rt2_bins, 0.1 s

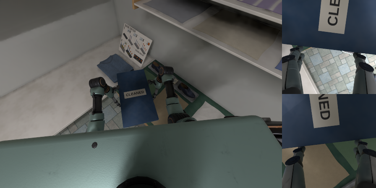R 490 -135 141, -3 29 -96, 100 5 -2, 126, tips 0 -73 147, 12 74 146, -12 74 147. L 456 152 140, 3 -30 -95, -98 -19 3, 126, tips 0 74 146, 12 -75 146, -12 -74 147. Base. Head -6 63. Camera 117 -5 835, 45 -4 -89, -10 -100 0

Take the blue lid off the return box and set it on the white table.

0 128 128 128 128 128 128 0 128 128 128 128 128 128 128 128 128 128 128 128 128 128 128 0 128 128 128 128 128 128 128 128 128 128 129 129 128 128
